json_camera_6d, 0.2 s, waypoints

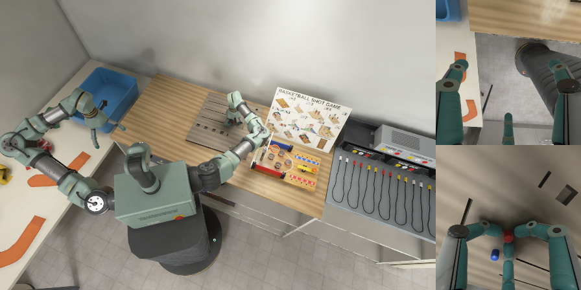R 95 -145 1519, 0 49 87, -93 -31 17, 24, tips 0 -21 133, 17 10 132, -17 10 132. L -539 -63 1120, 0 49 87, 97 -20 11, 142, tips 0 82 147, 71 -41 147, -71 -41 147. Base. Camera 1277, 0 -49 -87
{"right": {"position": [0.095, -0.145, 1.519], "rotation": [-0.358, 0.816, -0.454, -0.934, -0.313, 0.174], "gripper": 0.024, "thumb": [0.000, -0.021, 0.133], "index": [0.017, 0.010, 0.132], "middle": [-0.017, 0.010, 0.132]}, "left": {"position": [-0.539, -0.063, 1.120], "rotation": [-0.232, -0.849, 0.474, 0.973, -0.203, 0.112], "gripper": 0.142, "thumb": [0.000, 0.082, 0.147], "index": [0.071, -0.041, 0.147], "middle": [-0.071, -0.041, 0.147]}, "base": [0.000, 0.000, 0.000]}

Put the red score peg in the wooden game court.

{"right": {"position": [0.095, -0.145, 1.519], "rotation": [-0.358, 0.816, -0.454, -0.934, -0.313, 0.174], "gripper": 0.017, "thumb": [0.000, -0.016, 0.132], "index": [0.015, 0.009, 0.132], "middle": [-0.013, 0.008, 0.133]}, "left": {"position": [-0.539, -0.063, 1.120], "rotation": [-0.232, -0.849, 0.475, 0.973, -0.204, 0.112], "gripper": 0.142, "thumb": [0.000, 0.082, 0.147], "index": [0.071, -0.041, 0.147], "middle": [-0.071, -0.041, 0.147]}, "base": [0.000, 0.000, 0.000]}
